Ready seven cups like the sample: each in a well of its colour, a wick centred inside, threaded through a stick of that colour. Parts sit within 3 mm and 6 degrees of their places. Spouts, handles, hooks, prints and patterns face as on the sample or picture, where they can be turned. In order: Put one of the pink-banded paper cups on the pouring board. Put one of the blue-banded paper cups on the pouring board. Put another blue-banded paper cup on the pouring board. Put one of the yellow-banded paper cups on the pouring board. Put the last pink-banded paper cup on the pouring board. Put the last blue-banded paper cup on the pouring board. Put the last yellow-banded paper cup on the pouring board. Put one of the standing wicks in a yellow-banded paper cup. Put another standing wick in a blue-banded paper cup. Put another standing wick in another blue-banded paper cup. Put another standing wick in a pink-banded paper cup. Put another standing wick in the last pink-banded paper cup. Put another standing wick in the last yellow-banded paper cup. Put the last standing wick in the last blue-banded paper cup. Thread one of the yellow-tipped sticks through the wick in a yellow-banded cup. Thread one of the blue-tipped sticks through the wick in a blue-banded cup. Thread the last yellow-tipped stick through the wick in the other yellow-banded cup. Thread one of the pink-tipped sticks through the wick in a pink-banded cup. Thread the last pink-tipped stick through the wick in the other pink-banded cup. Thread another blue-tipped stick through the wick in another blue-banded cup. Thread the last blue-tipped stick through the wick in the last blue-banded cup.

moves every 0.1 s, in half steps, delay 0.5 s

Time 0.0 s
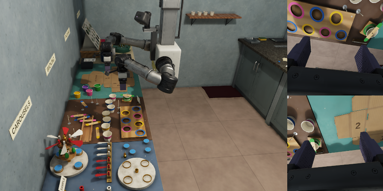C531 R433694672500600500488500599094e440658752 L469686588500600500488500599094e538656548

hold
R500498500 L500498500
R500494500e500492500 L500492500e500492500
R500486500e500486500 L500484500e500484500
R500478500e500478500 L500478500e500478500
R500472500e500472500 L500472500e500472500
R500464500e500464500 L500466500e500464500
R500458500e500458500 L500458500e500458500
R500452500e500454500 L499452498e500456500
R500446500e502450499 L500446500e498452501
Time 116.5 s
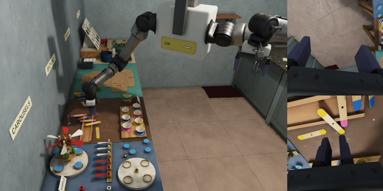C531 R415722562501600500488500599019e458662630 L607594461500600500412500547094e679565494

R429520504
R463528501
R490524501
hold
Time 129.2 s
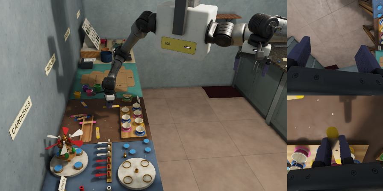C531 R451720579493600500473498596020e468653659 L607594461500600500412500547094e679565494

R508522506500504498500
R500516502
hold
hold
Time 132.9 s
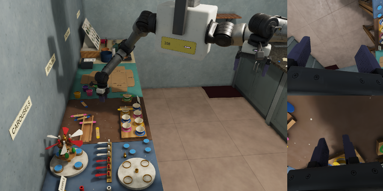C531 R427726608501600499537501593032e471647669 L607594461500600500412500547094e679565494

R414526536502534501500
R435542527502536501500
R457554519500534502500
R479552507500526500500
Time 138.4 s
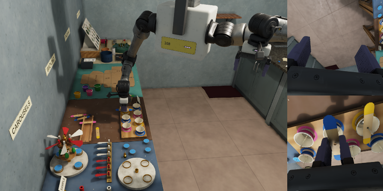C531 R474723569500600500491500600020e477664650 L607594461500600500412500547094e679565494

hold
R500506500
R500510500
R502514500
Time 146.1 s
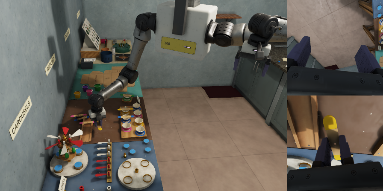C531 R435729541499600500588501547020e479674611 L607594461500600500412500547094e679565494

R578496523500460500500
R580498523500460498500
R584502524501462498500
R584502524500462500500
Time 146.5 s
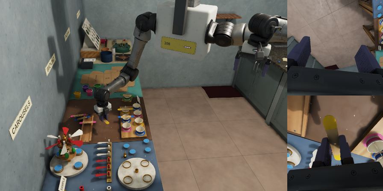C531 R445721544500600499572501570020e482674620 L607594461500600500412500547094e679565494

R585500526500464500500
R587500527500464500500
R596502527500464500500
R598506529500464500500e515492533
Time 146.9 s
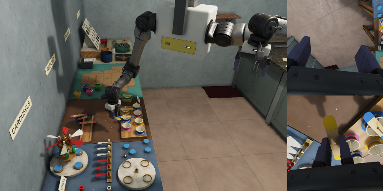C531 R462720549500600499549501587020e485673629 L607594461500600500412500547094e679565494

R585508526500464498500
R565512521500464498500
R540512511500468500500
R520514505500474500500
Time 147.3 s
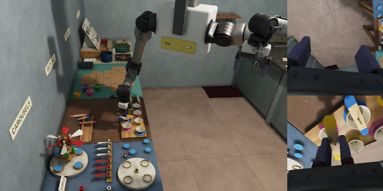C531 R480721555500600499524501597020e489672637 L607594461500600500412500547094e679565494

R504516501500484500500
R500520500
R502514500
R502506500
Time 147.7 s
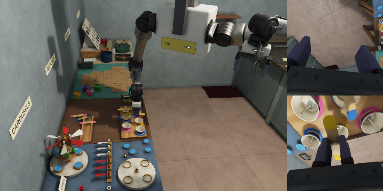C531 R496722560500600499498501600020e490670641 L607594461500600500412500547094e679565494

hold
hold
R500504500
R500510500
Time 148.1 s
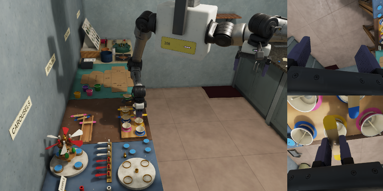C531 R498726560500600499489501599020e489670641 L607594461500600500412500547094e679565494

R500514500
R500516500
R500522500
R500530500
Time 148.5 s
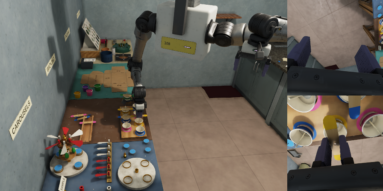C531 R498727560500600499489501599020e489670641 L607594461500600500412500547094e679565494

R500528500
R500520500500500500510
R500510500500500500508
R500504500
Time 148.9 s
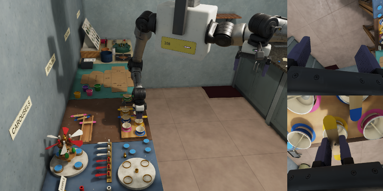C531 R498730560500600499489501599020e489671641 L607594461500600500412500547094e679565494

hold
hold
hold
hold
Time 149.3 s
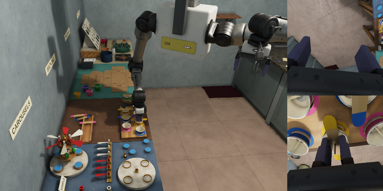C531 R498735560500600499489501599025e490671640 L607594461500600500412500547094e679565494

hold
R500480500
R496460499
R469448502e469490510
R439450505
R409464509
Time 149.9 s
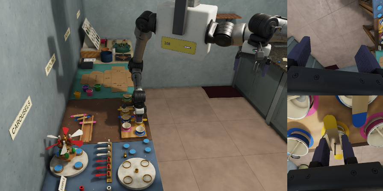C531 R498735560500600499489501599028e490671640 L607594461500600500412500547094e679565494

R397484510
R389496510
R387500508
R387500510
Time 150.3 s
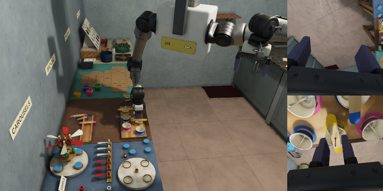C531 R492725560500600499489501599028e485669642 L607594461500600500412500547094e679565494

R389500510
R387500510e439472497
R385500511
R387500510
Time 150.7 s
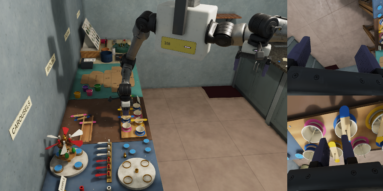C531 R470723562500600499489501599028e473665643 L607594461500600500412500547094e679565494

R389500510
R389506510
R389514510502500501500
R401536509
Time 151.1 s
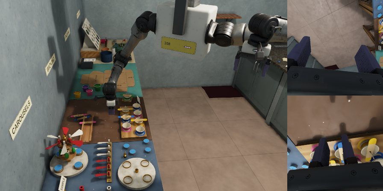C531 R446723564500600499489501599028e461659643 L607594461500600500412500547094e679565494

R419554506
R453558504
R482550502
R500530500
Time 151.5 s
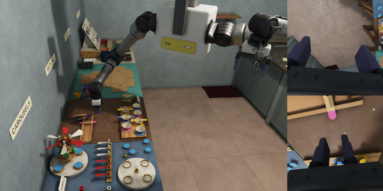C531 R423725567500600500489500599028e452655639 L607594461500600500412500547094e679565494

R502512501
hold
R500500500
R501498498500498500504
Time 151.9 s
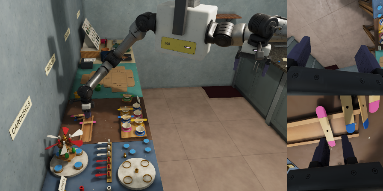C531 R411735567500600500489500599028e451657631 L607594461500600500412500547094e679565494

R499488490
R495482481500496500500
R494494477500496500500
R497514478500496500500
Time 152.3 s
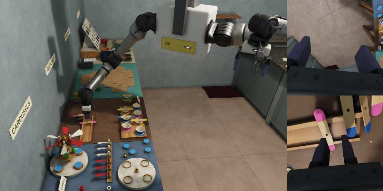C531 R411737568500600500489500599028e451657631 L607594461500600500412500547094e679565494

R501516487
hold
hold
hold
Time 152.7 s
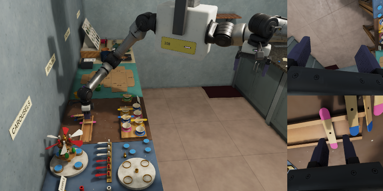C531 R410735564500600500486500599032e450657628 L607594461500600500412500547094e679565494

R500514500
R500526500
R500532500
R500530500500498500500
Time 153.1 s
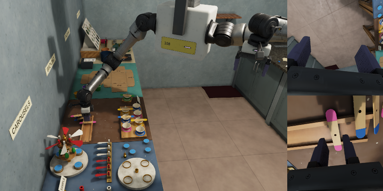C531 R410737563500600500485500599032e450658626 L607594461500600500412500547094e679565494

R500526500
R500518500
hold
hold
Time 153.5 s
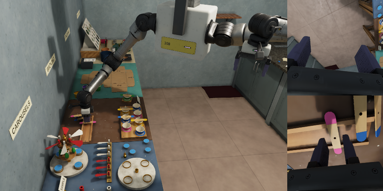C531 R410741563500600500485500599032e451659624 L607594461500600500412500547094e679565494

hold
R500500500500500500484
hold
hold
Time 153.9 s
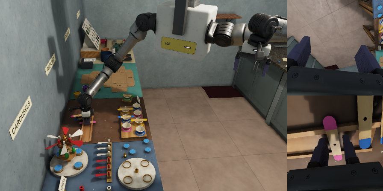C531 R410745563500600500485500599032e452660621 L607594461500600500412500547094e679565494

hold
hold
hold
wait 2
R500478500
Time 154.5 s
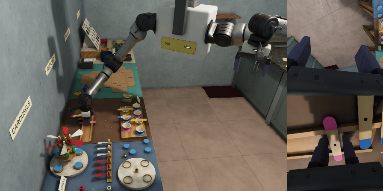C531 R410745563500600500485500599021e452660621 L607594461500600500412500547094e679565494

R502454500
R510424499500502500500
R528408495500502498500
R555414488
R581432479500502498500
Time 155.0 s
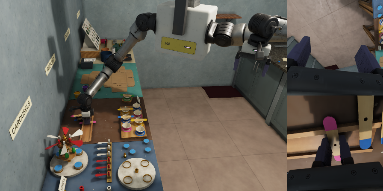C531 R410744562500600500485500599020e452660622 L607594461500600500412500547094e679565494

R603458476
R611480474e532518511
R615496473e537524501
R616500470498502499500e542528495
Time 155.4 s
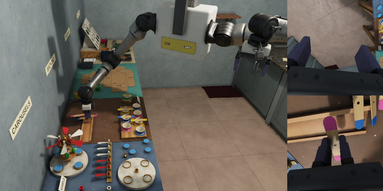C531 R416726561500600500485500599020e450656632 L607594461500600500412500547094e679565494

R616502470
R613502473
R612502471
R612506471
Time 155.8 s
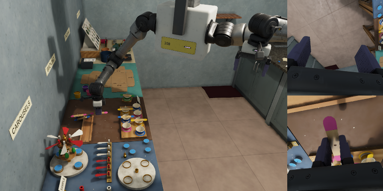C531 R438721556500600500486501599020e456660635 L607594461500600500412500547094e679565494

R597512475500502500500
R576520483
R543524491
R518524498
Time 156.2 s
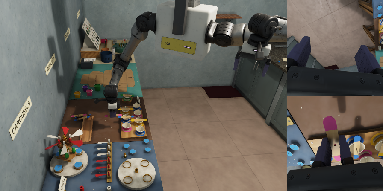C531 R462721550501600498487502599020e467666632 L607594461500600500412500547094e679565494

R500516500
hold
hold
hold
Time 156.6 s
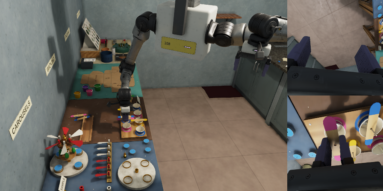C531 R478724546501600498488502599020e476671628 L607594461500600500412500547094e679565494

R498504500
R498510499
R500514498
R500516500
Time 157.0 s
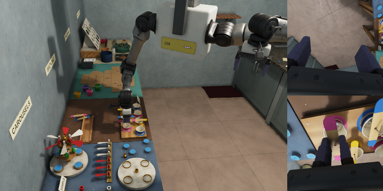C531 R478727546501600498488502599020e477671628 L607594461500600500412500547094e679565494

R500524500
R500530500
R502528500
R500520500498500500510
R500510500500500500508
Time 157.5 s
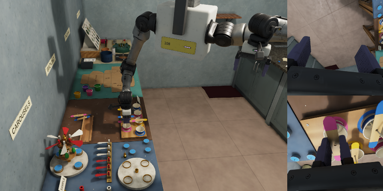C531 R478729546501600498488502599020e477671628 L607594461500600500412500547094e679565494

R499504502500500500500
R500500500
hold
hold
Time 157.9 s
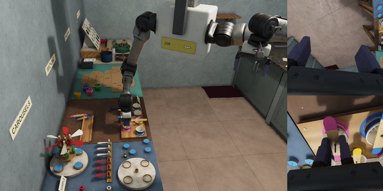C531 R478734546501600498488502599020e478672627 L607594461500600500412500547094e679565494

hold
hold
R500480500
R494458501500500500503
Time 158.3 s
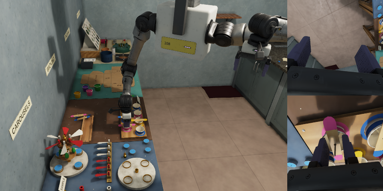C531 R478735546501600498488502599028e479672627 L607594461500600500412500547094e679565494

R470448512500498500500e465484517
R440452524500496500500
R411468533500496500500
R398486538502496500500
R394498539
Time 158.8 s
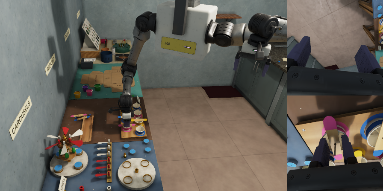C531 R478732546501600498488502599028e478672628 L607594461500600500412500547094e679565494

R391498540500496500500
R391500540500496500500
R392500540500496502500
R392500540500496502500
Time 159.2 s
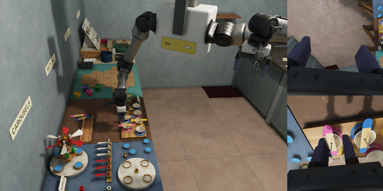C531 R465724551501600498486502599031e467666634 L607594461500600500412500547094e679565494

R391500540500496500500
R391500540500496500500
R392498540500496502500
R392498540500496502500
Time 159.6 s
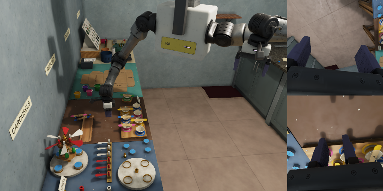C531 R442724560501600499483501599031e457658639 L607594461500600500412500547094e679565494

R392500540502496500500
R392500540
R392502540500496502500
R394506539500496502500
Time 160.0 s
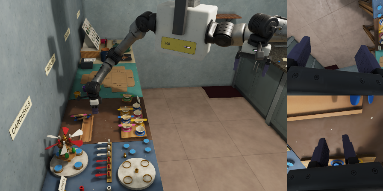C531 R419724568501600499480501598031e448652640 L607594461500600500412500547094e679565494

R400512538500496502500
R428522526
R462530514502498500500
R491524504502498500500
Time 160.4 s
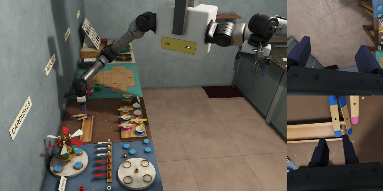C531 R397724576501600500478501598031e442647636 L607594461500600500412500547094e679565494

hold
hold
R500500500
R500502498
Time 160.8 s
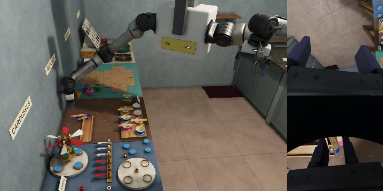C531 R379727583500600499476501597031e438646626 L607594461500600500412500547094e679565494

R500510498e499508502 L500510500e500510500
R500526500e497524503 L500528500e500528500
R500542502e499540502 L500542500e500542500
R500546502e500546502 L500544500e500546500
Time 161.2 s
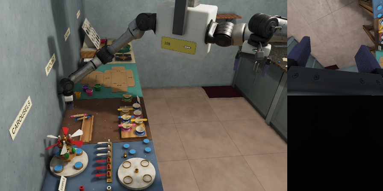C531 R378729584501600500475500597031e438647626 L607594461500600500412500547094e679565494

R500540498e500542502 L500540500e500542500
R500526498e500526502 L500526500e500528500
hold
hold
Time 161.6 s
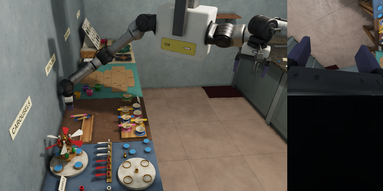C531 R378733583501600500475500597031e437651625 L607598461500600500412500547094e679570494

R500500500
hold
hold
R500512502
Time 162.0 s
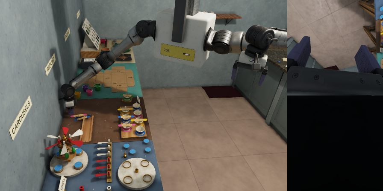C531 R378740583501600500475500597031e437657626 L607605461500600500412500547094e679576494

R500524502499498502500
R502532500
R502532500500500500500
R500526498
R498516500
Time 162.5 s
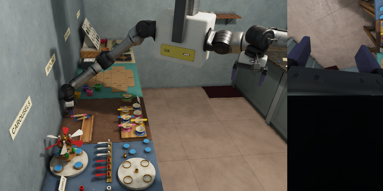C531 R378740583501600500475500597031e437657625 L607605461500600500412500547094e679575494

R500508500
hold
hold
R500500500500500500485
